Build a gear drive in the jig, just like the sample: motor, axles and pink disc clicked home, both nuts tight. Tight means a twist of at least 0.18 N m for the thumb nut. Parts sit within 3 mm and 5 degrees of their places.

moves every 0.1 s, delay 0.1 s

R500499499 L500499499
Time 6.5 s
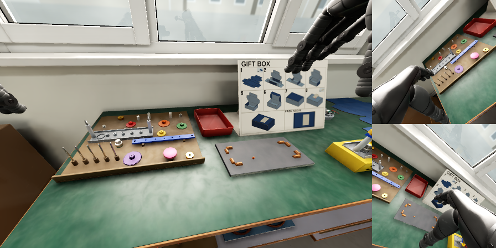C535 R555511300500600500497500600096t515488623i521606624m504606625r487607622l472604602e610516257 L440522276499600500503500400096t515512623i521394624m504394625r487393622l472396602e381522237 E497507

R500500499 L500500499
hold
R500500500e503498498 Le498497497
Re504495496 L501499500e497494494
R501499498e506494494 L501499499e496492491
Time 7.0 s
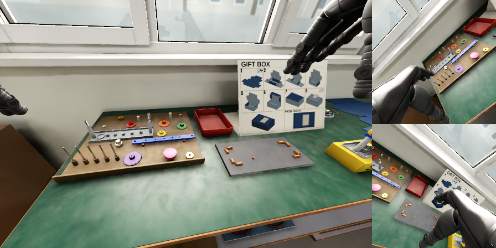C535 R555513301500600500497500600096t515488623i521606624m504606625r487607622l472604602e610517257 L440524277499600500503500400096t515512623i521394624m504394625r487393622l472396602e381523237 E497507

Re506495494 Le495494491
Re506492493 Le495491489
R500500500e506490492 Le495490488
Re507489490 L500500499e495488487
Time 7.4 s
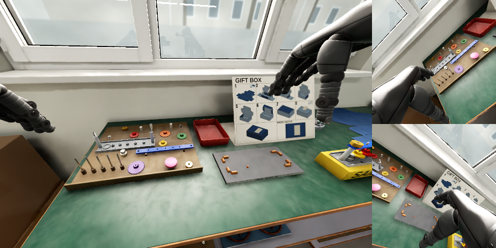C532 R555523307500600500496500600096t515488623i521606624m504606625r487607622l472604602e613524260 L440534283499600500503500400096t515512623i521394624m504394625r487393622l472396602e379530239 E497507

R500501499e507488489 Le495487486
Re506486489 Le495485485
Re506486489 Le496485485
Re505487490 Le497485488
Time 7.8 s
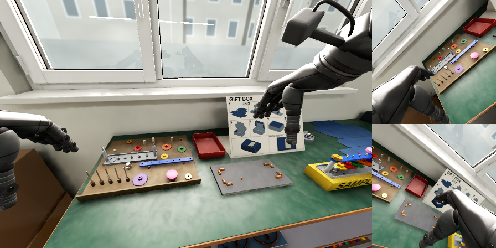C527 R555537316500600500496500600096t515488623i521606624m504606625r487607622l472604602e615532265 L440548292499600500504500400096t515512623i521394624m504394625r487393622l472396602e376537242 E497507

Re505487490 Le497486488
Re504486490 Le497485488
R500499499e503487491 Le498486489
Re502489492 Le498487491
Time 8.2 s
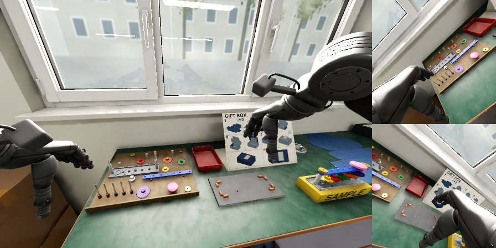C523 R554550325500600500496500600096t515488623i521606624m504606625r487607622l472604602e617539268 L439561301499600500503500400096t515512623i521394624m504394625r487393622l472396602e374544245 E497507

Re503487491 Le498486490
Re503485490 Le499484489
Re503485490 L500499498e499483489
R500498499e503483490 Le499481489
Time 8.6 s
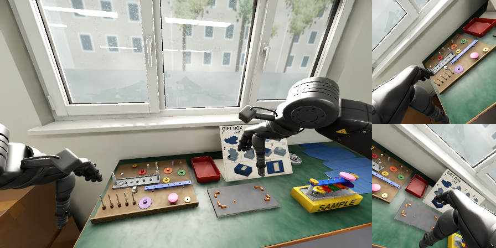C520 R554561332500600500496500600096t515488623i521606624m504606625r487607622l472604602e618545272 L439572308500600500504500400096t515512623i521394624m504394625r487393622l472396602e374549248 E497507

Re502486492 Le499485491
Re502487493 Le500486492
R500498499e502487493 L500498499e500486493
R501498498e501490494 Le500489495
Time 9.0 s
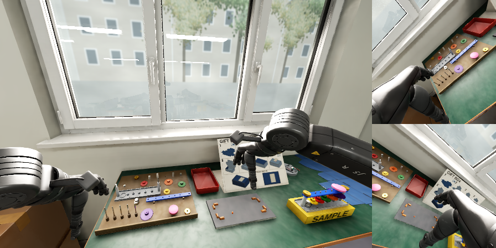C517 R553573340500600500496500600096t515488623i521606624m504606625r487607622l472604602e619550277 L439584316500600500504500400096t515512623i521394624m504394625r487393622l472396602e373554252 E497507

Re501493496 L500498499
hold
Re500498499 L500499499e500496499
hold
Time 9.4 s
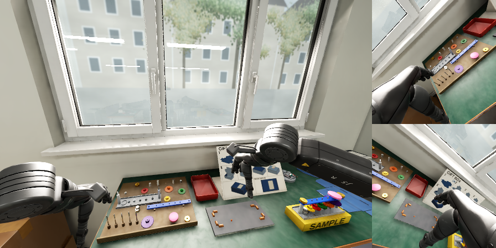C515 R553579344500600500496500600096t515488623i521606624m504606625r487607622l472604602e619553279 L438590320500600500504500400096t515512623i521394624m504394625r487393622l472396602e373557254 E497507

hold
hold
hold
hold
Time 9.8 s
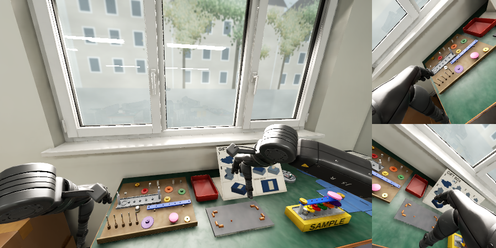C515 R553579344500600500496500600096t515488623i521606624m504606625r487607622l472604602e619553279 L438590320500600500504500400096t515512623i521394624m504394625r487393622l472396602e373557254 E497507

E493505
E471523
E439549
E405575
E383593
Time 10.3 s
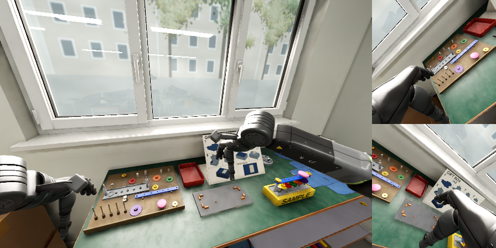C519 R542577348500600500486500599096t515488623i521606624m504606625r487607622l472604602e613551290 L430589313500600500513500401096t515512623i521394624m504394625r487393622l472396602e371555241 E492512

E376598
E388588
E418565
hold
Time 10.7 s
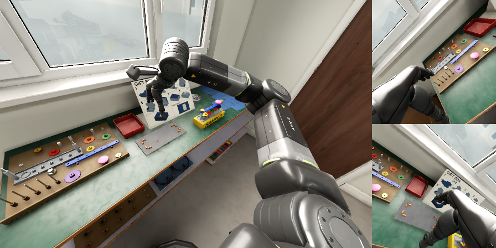C540 R479569355500600500441500581096t515488623i521606624m504606625r487607622l472604602e570543336 L397580271500600500558500419096t515512623i521394624m504394625r487393622l472396602e379547180 E464534

L501499499
hold
hold
hold
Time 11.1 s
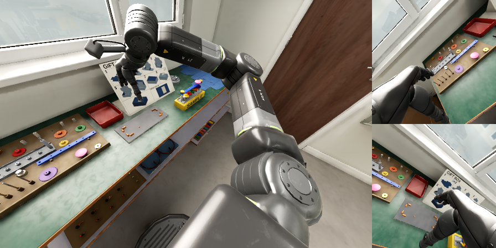C546 R459567351500600500429500571096t515488623i521606624m504606625r487607622l472604602e551541347 L391578255500600500571500429096t515512623i521394624m504394625r487393622l472396602e388544162 E454541

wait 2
B500500502
B502502510
B505504523
B508506536
B510507547
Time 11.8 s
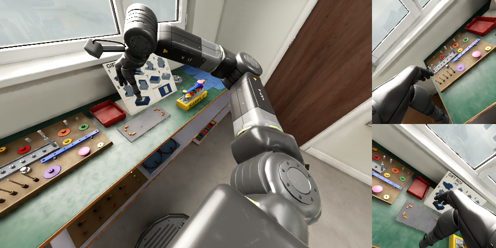C546 R459567351500600500429500571096t515488623i521606624m504606625r487607622l472604602e551541347 L391578255499600500571500429096t515512623i521394624m504394625r487393622l472396602e387544162 E454541

B511509557
B513511565
B514512572
B515512576
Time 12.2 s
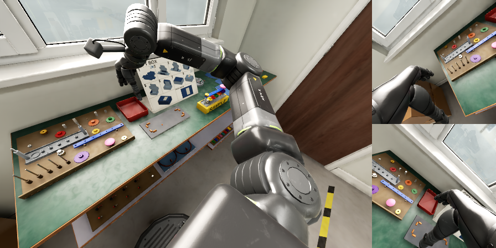C547 R459567351500600500429500571096t515488623i521606624m504606625r487607622l472604602e547541348 L391578255500600500571500429096t515512623i521394624m504394625r487393622l472396602e388544158 E454541

B516513579
B516514580
B515513577
B514512573
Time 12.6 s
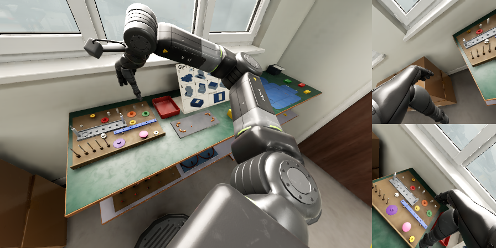C547 R459567351500600500429500571096t515488623i521606624m504606625r487607622l472604602e551541347 L391578255500600500571500429096t515512623i521394624m504394625r487393622l472396602e388544161 E454541

B514511567
B512510559
B510508549
B507506537
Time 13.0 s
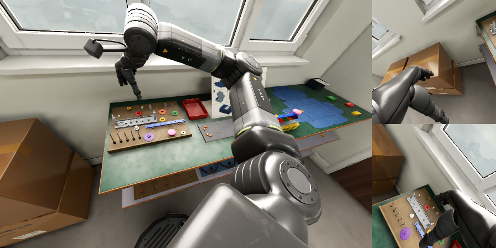C546 R459567351500600500429500571096t515488623i521606624m504606625r487607622l472604602e552541347 L391578255500600500571500429096t515512623i521394624m504394625r487393622l472396602e388544161 E454541

B505503524
B502501511
hold
hold
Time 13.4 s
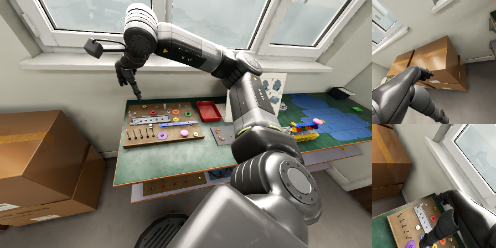C546 R459567351500600500429500571096t515488623i521606624m504606625r487607622l472604602e552541347 L391578255500600500571500429096t515512623i521394624m504394625r487393622l472396602e388544162 E454541

hold
hold
hold
hold
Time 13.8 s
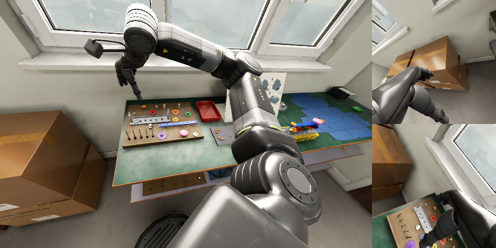C546 R459567351500600500429500571096t515488623i521606624m504606625r487607622l472604602e551541347 L391578255500600500571500429096t515512623i521394624m504394625r487393622l472396602e388544162 E454541

Ri501500500m501500500r500484501l500495502
Ri502500500r500456492l502471507
Rm502500500r502438465l506442491
Ri502500500r503452448l507441463
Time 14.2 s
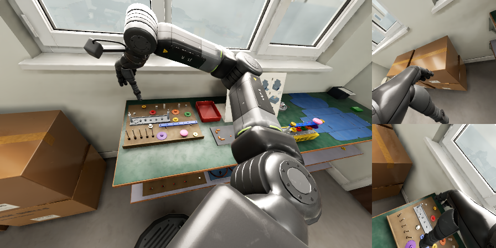C546 R459567351500600500429500571096t515488623i522605624m505606625r487587622l472595606e551541347 L391578255500600500571500429096t515512623i521394624m504394625r487393622l472396602e388544162 E454541

Rr502478457l505466455
Rl501493466
Rr500500495l500500489
R501499500t500501500i500496501m500498500r500501496l500501495
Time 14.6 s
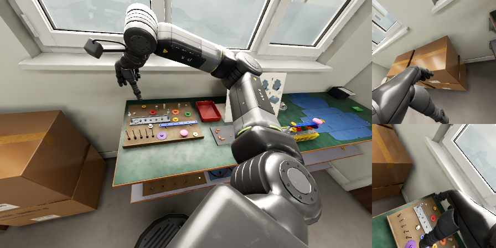C546 R459567351500600500429500571096t515488623i524605624m506606625r490540572l479538568e551541347 L391578255500600500571500429096t515512623i521394624m504394625r487393622l472396602e388544162 E454541

R502509505500502500500t500507501i500490501m500493500
R504522512500504500500t500511501i500486501m500488500
R506535518500507500500t500514501i500488500m500488500r500500499
R507542523500510500500t500512500i500496500m500488500
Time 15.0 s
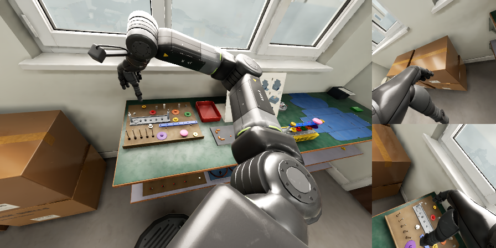C546 R460571353500600500431500573088t515494624i524595626m506600625r490541567l478539560e553543348 L391578255500600500571500429096t515512623i521394624m504394625r487393622l472396602e388544162 E454541

R508546525500513500500t500505500i500497500m500495500
R507547526500514501500t500503500i500499500m500499500
R507548526501515501500i500498500m500498500
R508548526501515500500
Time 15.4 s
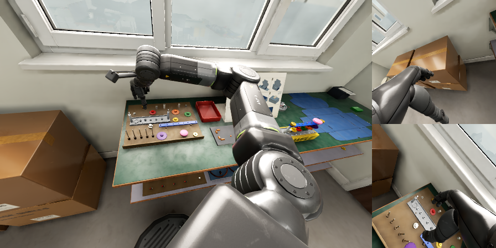C546 R462588362500600499443501582070t515504624i524590626m506590625r490540566l478539560e555551348 L391578255500600500571500429096t515512623i521394624m504394625r487393622l472396602e388544162 E454541

R508549526501515500500i500499500
R507547525500514500500
R506546523500513500500
R506545521501511500500e491514500
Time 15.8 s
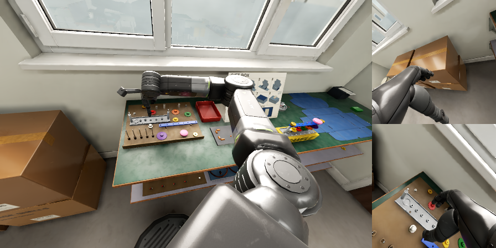C546 R465611375500600499464501593068t515505624i524588626m506588625r490540566l478539560e554558348 L391578255500600500571500429096t515512623i521394624m504394625r487393622l472396602e388544162 E454541

R505539516501509500500
R503531511501506500500
R502517505500503500500
hold
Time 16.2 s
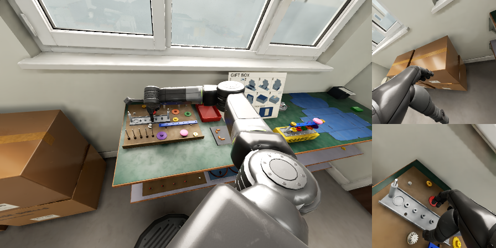C547 R467628382501600500476500597068t515505624i524588626m506588625r490540566l478539560e551564347 L391578255500600500571500429096t515512623i521394624m504394625r487393622l472396602e388544161 E454541

R500499499
R500499499501500501500
R500499499
hold
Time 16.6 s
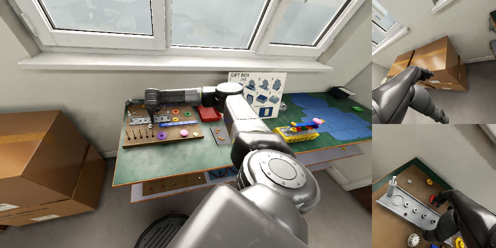C547 R467630382500600500477500597068t515505624i524588626m506588625r490540566l478539560e550565347 L391578255500600500571500429096t515512623i521394624m504394625r487393622l472396602e388544161 E454541

hold
hold
R501498499
R501497499
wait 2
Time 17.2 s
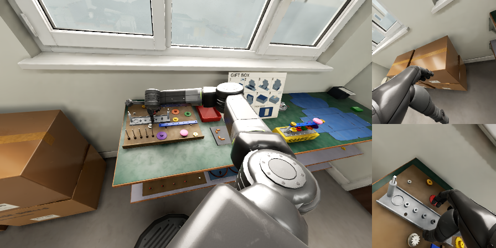C547 R467630382500600500477500597068t515505624i524588626m506588625r490540566l478539560e551565347 L391578255500600500571500429096t515512623i521394624m504394625r487393622l472396602e388544161 E454541

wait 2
R502502499
R502504499
R503505500
R502504500
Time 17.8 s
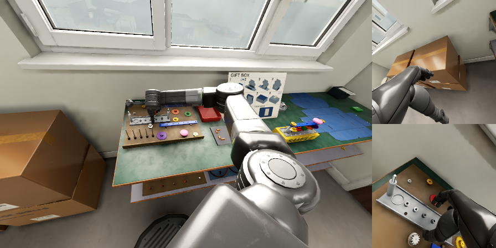C547 R468631382500600500477500597068t515505624i524588626m506588625r490540566l478539560e551565347 L391578255500600500571500429096t515512623i521394624m504394625r487393622l472396602e388544161 E454541

R502505500
R502505499
R503505499500501499500
R502504499
